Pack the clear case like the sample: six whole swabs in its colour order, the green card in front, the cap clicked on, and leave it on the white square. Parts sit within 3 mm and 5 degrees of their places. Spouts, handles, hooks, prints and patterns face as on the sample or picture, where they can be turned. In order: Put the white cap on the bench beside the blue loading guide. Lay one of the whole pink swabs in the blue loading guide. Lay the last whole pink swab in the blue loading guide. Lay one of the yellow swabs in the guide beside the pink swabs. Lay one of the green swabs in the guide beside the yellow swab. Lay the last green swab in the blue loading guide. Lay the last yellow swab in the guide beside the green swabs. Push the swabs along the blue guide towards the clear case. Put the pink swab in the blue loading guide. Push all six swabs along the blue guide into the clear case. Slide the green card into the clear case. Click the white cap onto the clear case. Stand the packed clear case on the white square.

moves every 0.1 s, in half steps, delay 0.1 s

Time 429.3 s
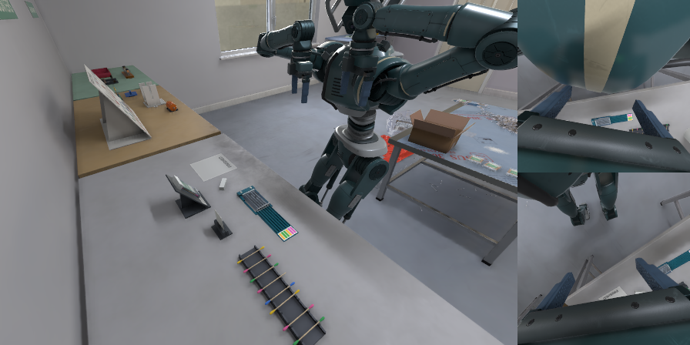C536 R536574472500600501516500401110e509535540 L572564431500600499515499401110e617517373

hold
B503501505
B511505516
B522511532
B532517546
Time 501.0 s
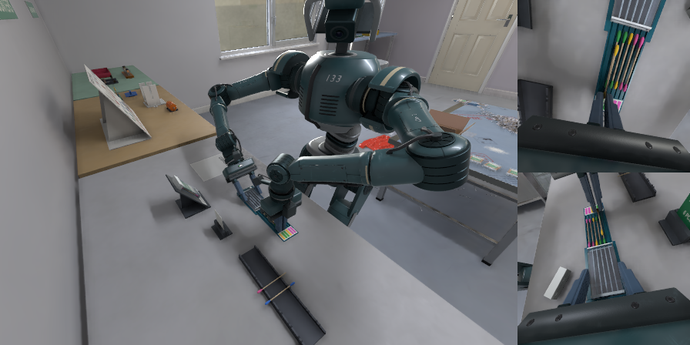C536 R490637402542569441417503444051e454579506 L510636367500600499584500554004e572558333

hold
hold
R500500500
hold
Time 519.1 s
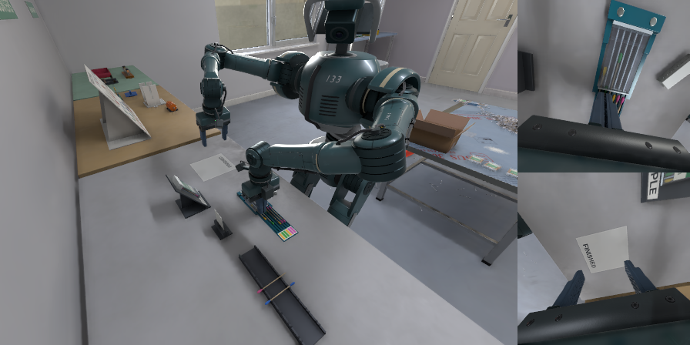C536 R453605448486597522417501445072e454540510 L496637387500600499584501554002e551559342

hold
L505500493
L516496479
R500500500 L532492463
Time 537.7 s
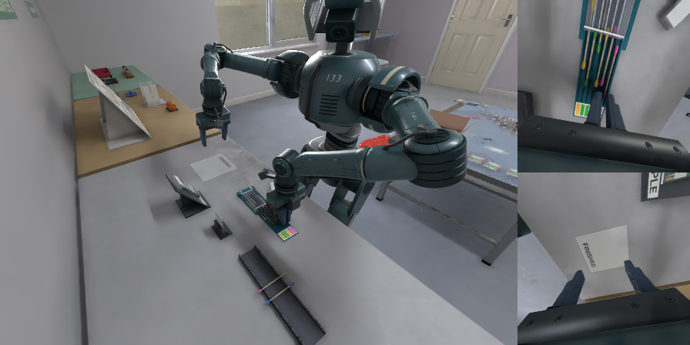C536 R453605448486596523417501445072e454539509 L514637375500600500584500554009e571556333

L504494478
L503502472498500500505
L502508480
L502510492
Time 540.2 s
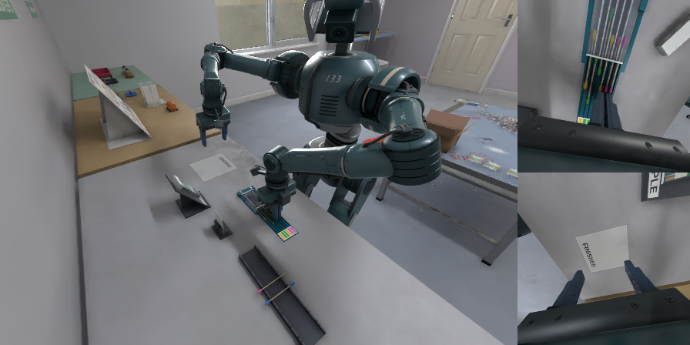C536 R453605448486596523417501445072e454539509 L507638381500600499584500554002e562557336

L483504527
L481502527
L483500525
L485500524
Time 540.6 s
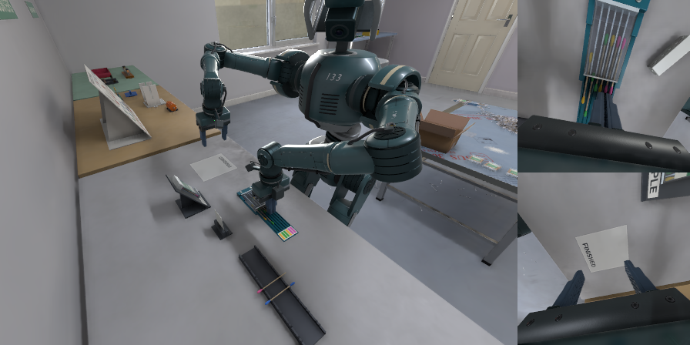C536 R453605448486596523417501445072e454539509 L503638387500600499584501554002e556557339

L488500520
L491500513
L494500509
hold
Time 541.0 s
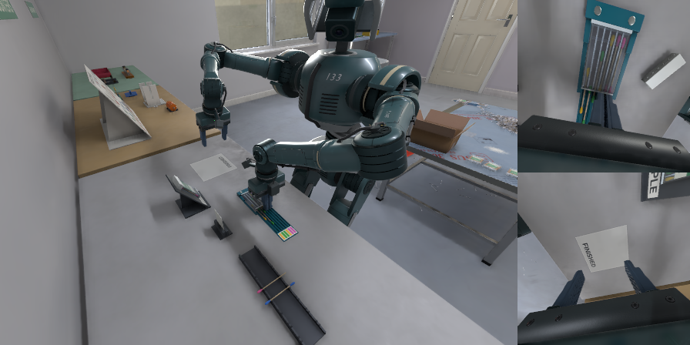C536 R453605448486596523417501445072e454539509 L501638391500600499584501554002e552558342

L497500504
L498500502
L503496493
L508490479
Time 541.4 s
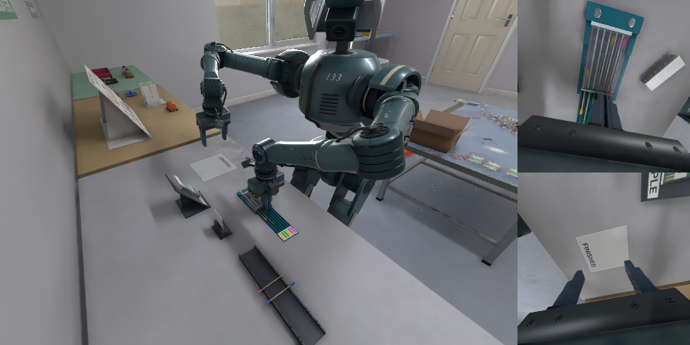C536 R453605448486596523417501445072e454539509 L501638392500600499584501554002e551558342

L516488458
L522490441
L522494429
L520498427
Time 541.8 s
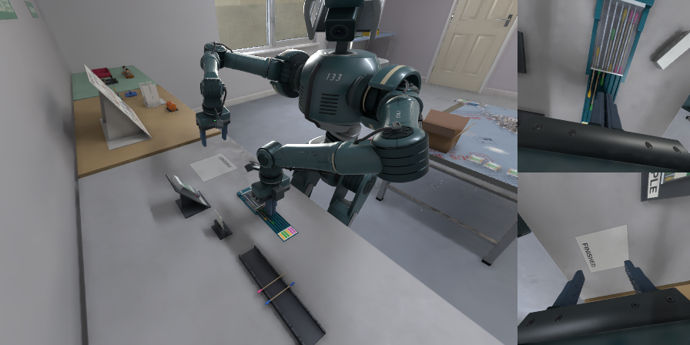C536 R453605448486596523417501445072e454539509 L504635381500600499584501554002e559556338

L518504440
L512508458
L506510477
L502510492
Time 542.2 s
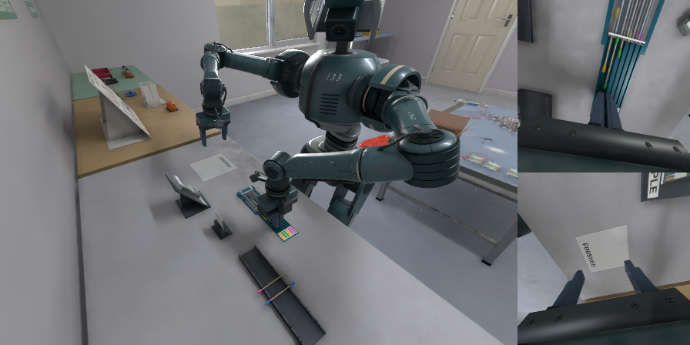C536 R453605448486596523417501445072e454539509 L507636370500600500584500554002e569557334

L500508498
L500506500
hold
hold
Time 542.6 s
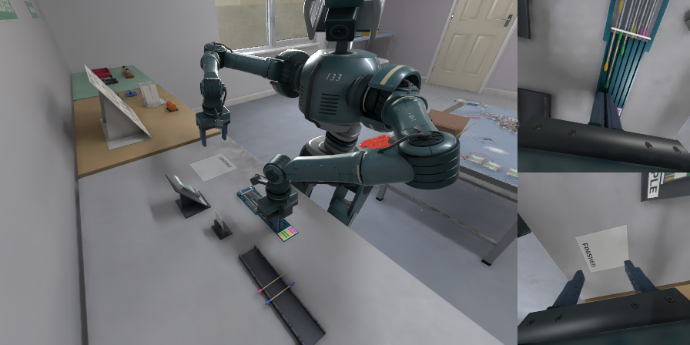C536 R453605448486596523417501445072e454539509 L507638369500600499584500554002e569557334

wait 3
L497502507
Re502500500 L491502515e485494505
L488502520
L485502524
L483502525
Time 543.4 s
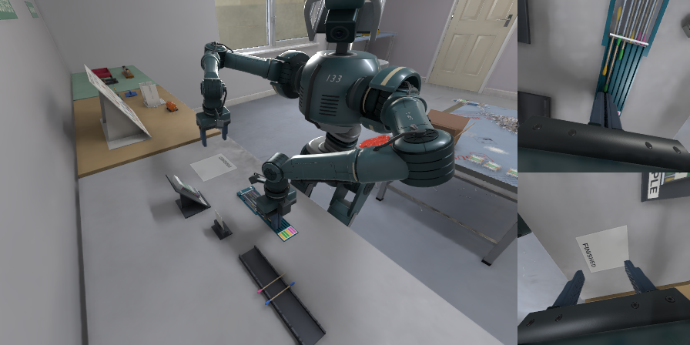C536 R453605448486596523417501445072e455539509 L506638371500600499584500554002e566557335

L483502527
L483500527
L481502527
L481502527
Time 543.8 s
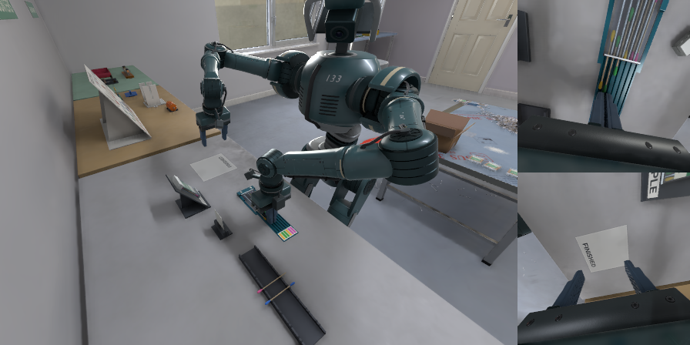C536 R453605448486596523417501445072e455539509 L503638377500600499584500554002e561557337

L480500529
L483502527
L483502525
L485500524
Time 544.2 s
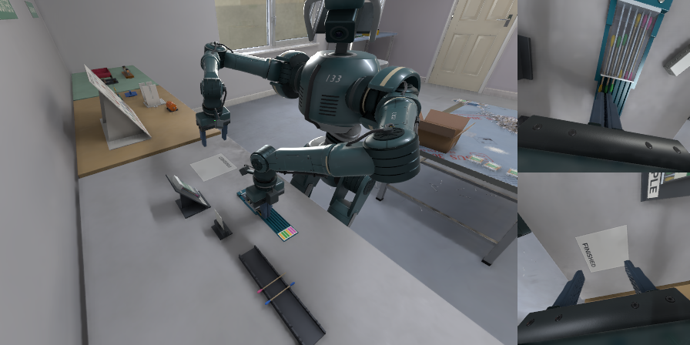C536 R453605448486596523417501445072e455539509 L499638383500600499584501554002e555558339

L485500524
L486500518
L491500513
hold
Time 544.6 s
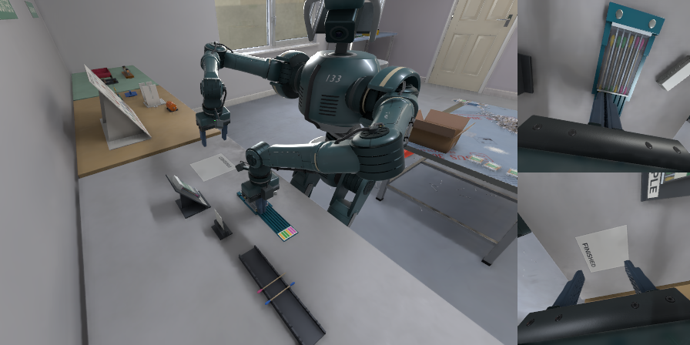C536 R453605448486596523417501445072e454539509 L496638388500600499584501554002e551558342

L497500504
hold
L500500502500500500520
L503494494
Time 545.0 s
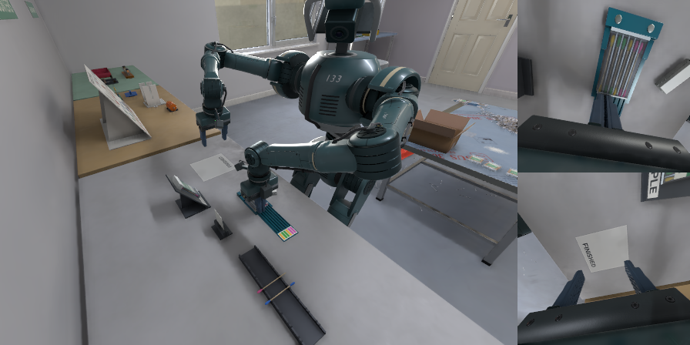C536 R453605448486596523417501445072e455539509 L495638388500600499584501554002e550559343

L506484489
L501466484
L487450481
L464442477
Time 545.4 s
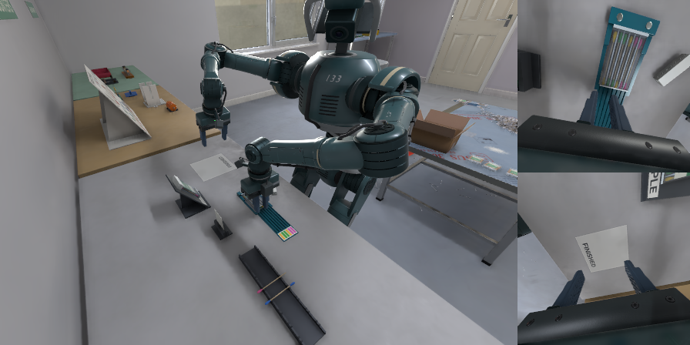C536 R453605448486596523417501445072e454539509 L495632386500600499584501554022e552556341

L442442475
L432442473e472476521
L438448474e473476521
L453462481
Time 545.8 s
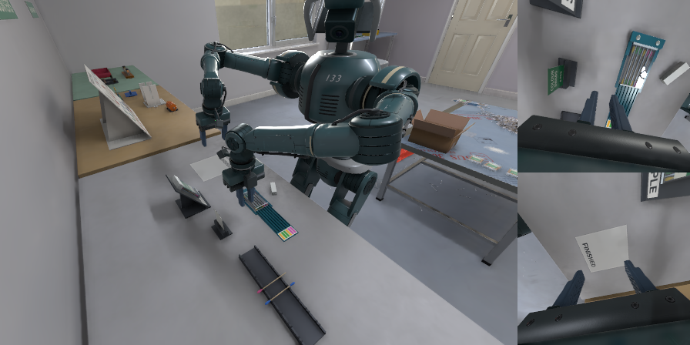C536 R453605448486596523417501445072e454539509 L483619380500600499584500554022e549551344

L470476488
L483486493500502502500
L493494497
L496498499
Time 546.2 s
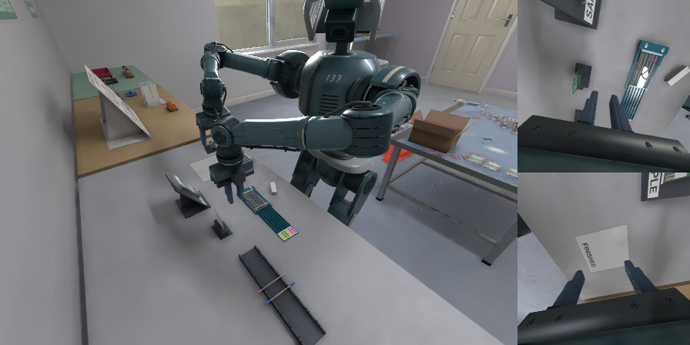C536 R453605448486596523417501445072e454539509 L477614378500600499585501553022e545549347

L496498499
hold
hold
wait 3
L489502492
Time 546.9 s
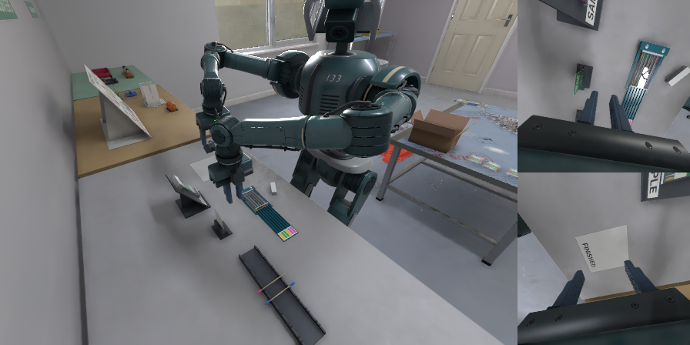C536 R453605448486596523417501445072e454539509 L477614378500600499585501553022e545549347

L475506483
L457510471
L446512463498498500500
L457520471
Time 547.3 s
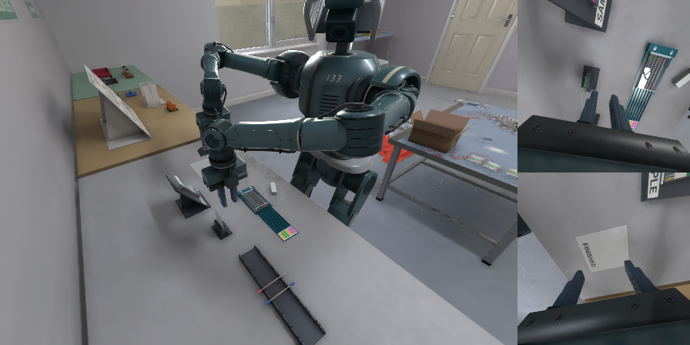C536 R453605448486596523417501445072e454539509 L471615374500600499585501553022e542550349

L475528483
L489526492
L496516497500500500500
L500508500
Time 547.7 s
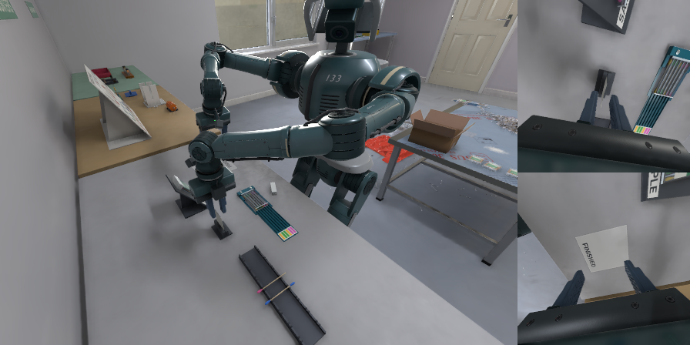C536 R453605448486596523417501445072e454539509 L464620370500600499584501554022e537554353

L500504500
L500502500
L500500500500500500497
L500500500
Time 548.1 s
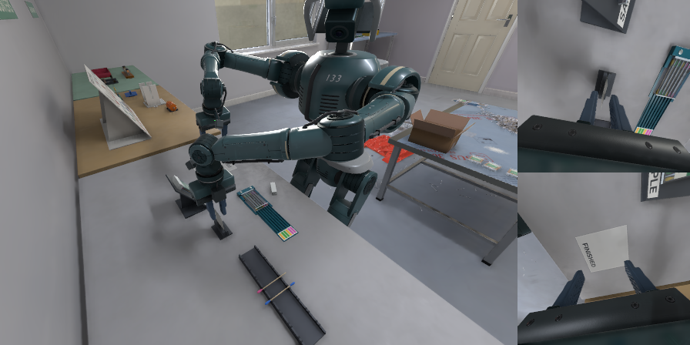C536 R453605448486596523417501445072e454539509 L464621370500600499584500554022e537555353

hold
L500500500500500500497
hold
L500500500500500500497
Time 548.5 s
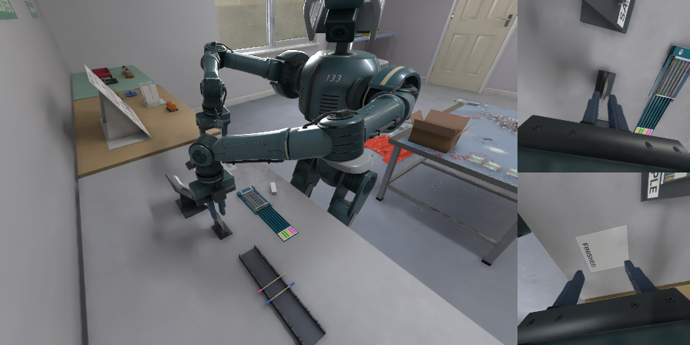C536 R453605448486596523417501445072e454539509 L464621370500600499584500554016e537555353

hold
L500500500500500500497
hold
L500500500500500500497
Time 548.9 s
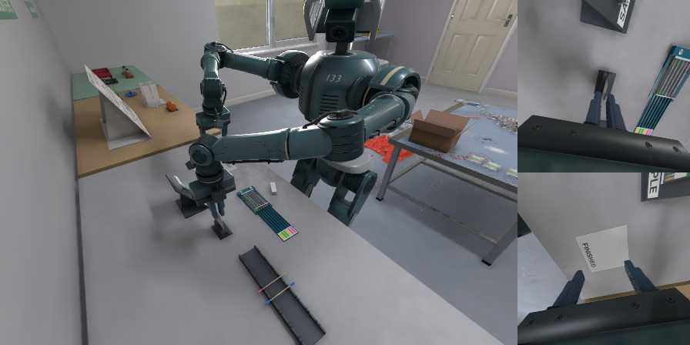C536 R453605448486596523417501445072e454539509 L464621370500600499584500554010e537555353

hold
L500500500500500500497
hold
hold
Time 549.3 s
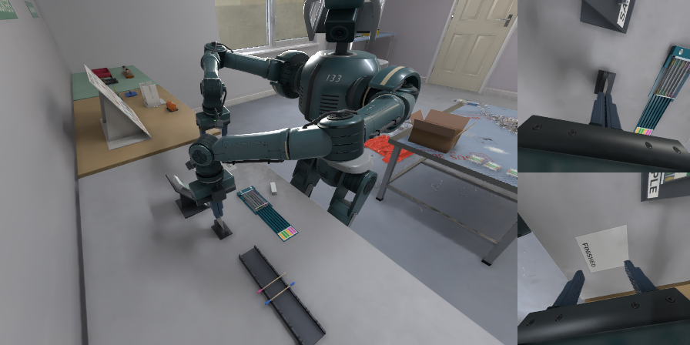C536 R453605448486596523417501445072e454539509 L464621370500600499584500554001e537555353

hold
hold
L500498500
L500486500
L500470500
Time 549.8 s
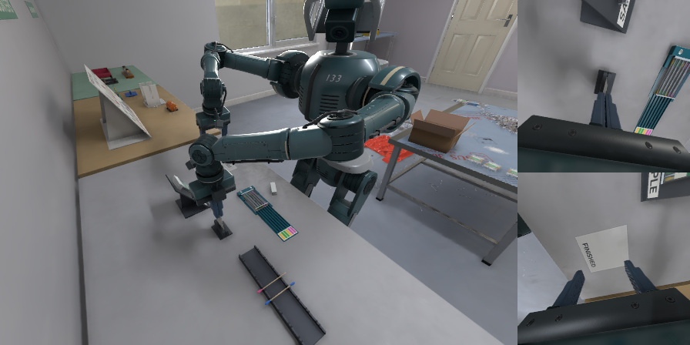C536 R453605448486596523417501445072e454539509 L464621370501600499584500554000e537555353

L500456500500496500500
L500452500500490500500
L498460498500474500500
R502500498 L499472496500458500500
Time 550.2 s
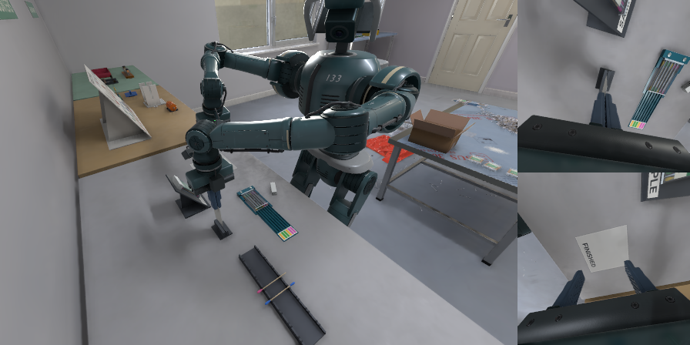C536 R453605448486596523417501445072e454539509 L464612370500600499581501559000e538551353

R508506489 L497474495500446500500
R519514477 L497476495500440500500
R533526457 L497476495500438500500
R548536440 L497476493500438500500
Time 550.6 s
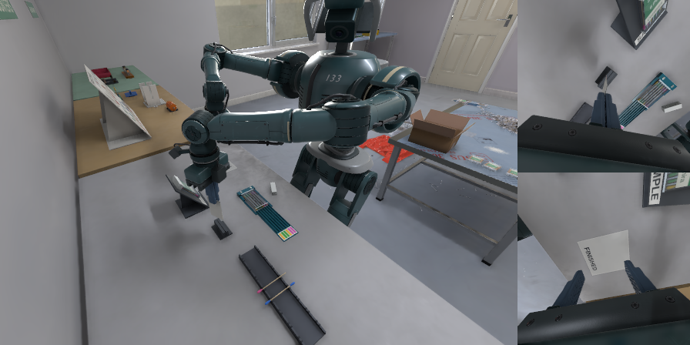C536 R456607444486596523417501445072e454539506 L464606369500600498550501587000e538548354

R556540431 L497476493502438500500e499478506
R559542428 L497476493502438500500e499480506
R561544426 L497474493500438500500
R559544426 L497474495500438500500
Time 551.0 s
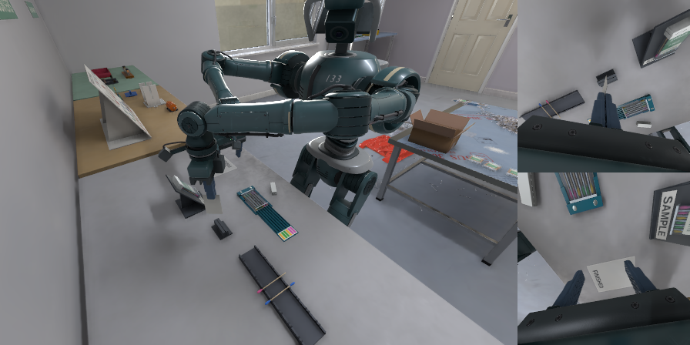C536 R469616429486596523417501445072e455543489 L463601367500600499504501600000e538544355

R556542429 L497476493500438500500
R553538437 L497478493500442498500
R540528453498498500500 L497482495500452500500
R524518468 L498486498500464500500
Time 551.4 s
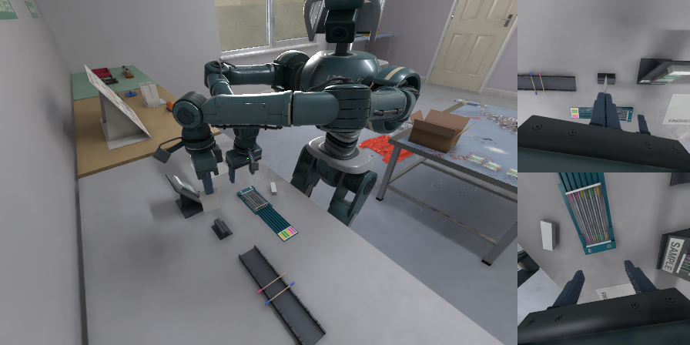C536 R481625415486596523417501445072e460550470 L463595366501600499460501592000e537541356

R513510484 L500492500500480500500
R507506493 L500496500500490500500
R503502496 L500498500500494500500
hold
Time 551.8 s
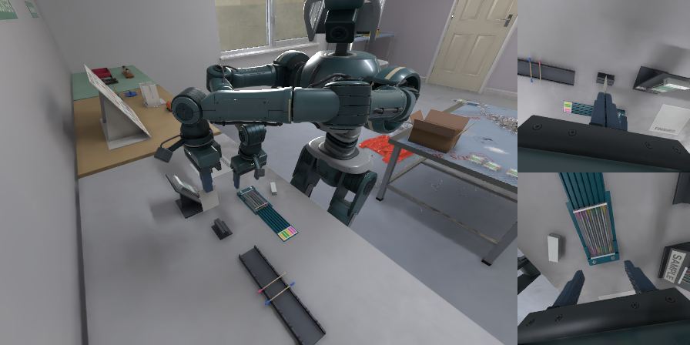C536 R484627411486596523417501444072e462552465 L463594366500600499447501585000e537540356

R500500498
hold
hold
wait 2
R506506491
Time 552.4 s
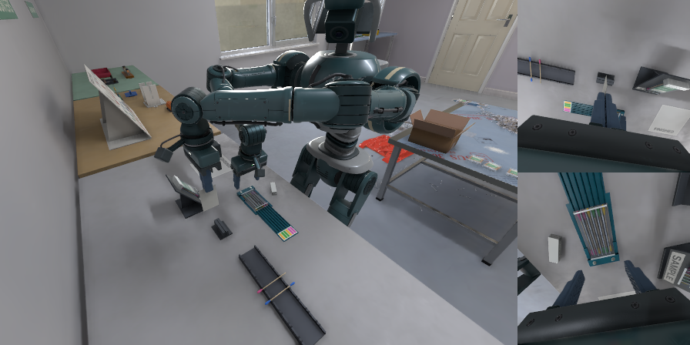C536 R484627411486596523417501444072e463552464 L463593366500600499446501584000e537540357

R515512476
R526522458
R535532448500502500500
R528538459
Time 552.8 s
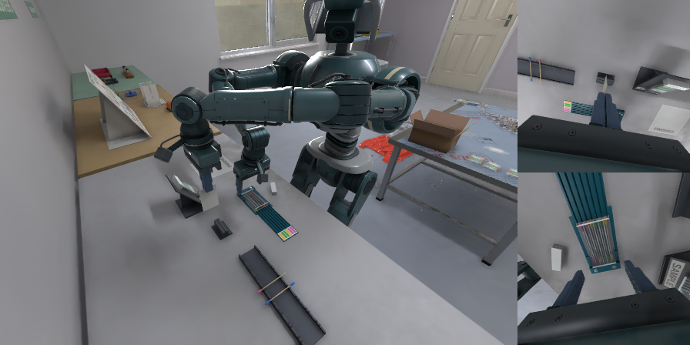C536 R487630406486596523417501444072e466554459 L462593366500600499446501584000e537540357

R515538474
R506528489 L498500500
R503516496
R500508498
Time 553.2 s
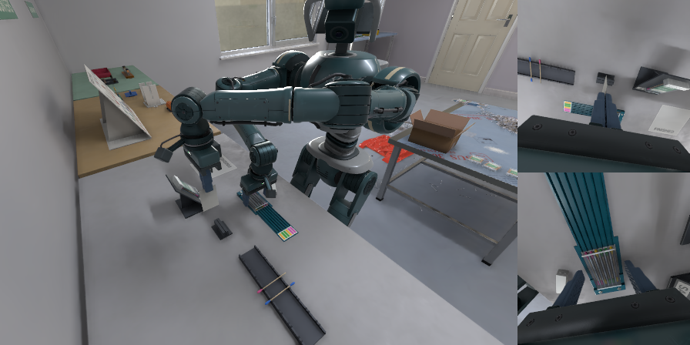C536 R491637399486596523417501445072e471560452 L462593366500600499446501584000e537540357

R500506500
hold
R500500502500500500497
R500498500500500500496
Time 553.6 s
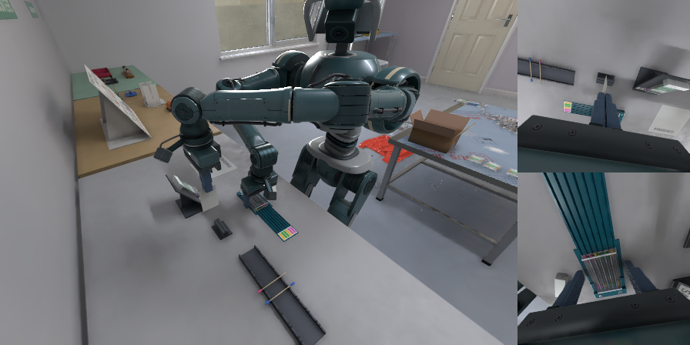C536 R491639399486596523417501445072e471561452 L462593366500600499446501584000e537540357

R500500500500500500497
R500500500
R500500500500500500497
hold
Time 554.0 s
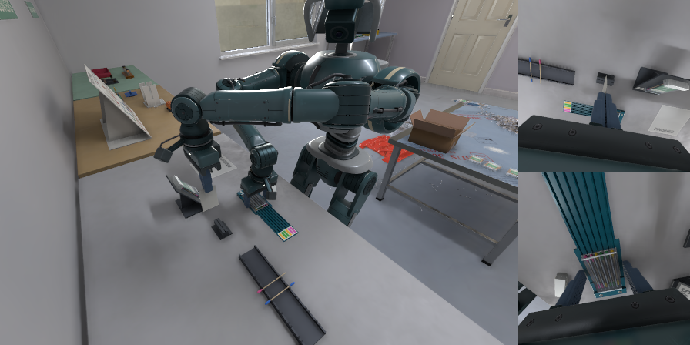C536 R491639399486596523417501445066e471561452 L462593366500600499446501584000e537540357

R500500500500500500497
hold
R500500500500500500497
hold
